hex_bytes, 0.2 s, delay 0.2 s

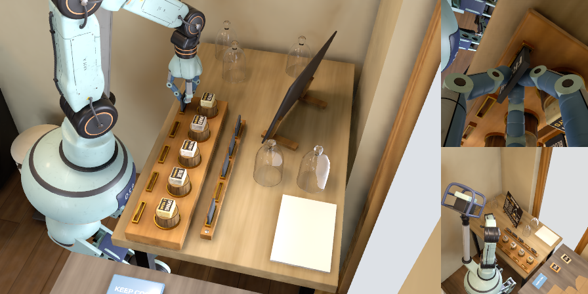R -101 939 1103, -7 99 -8, 97 5 -23, 4, tips 0 -12 146, 7 6 144, -6 6 144. Base. Camera 1013, 0 72 69, 100 0 0

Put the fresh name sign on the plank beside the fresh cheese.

7E780B8307F08937F9FFF800800800800800800800800800800800800
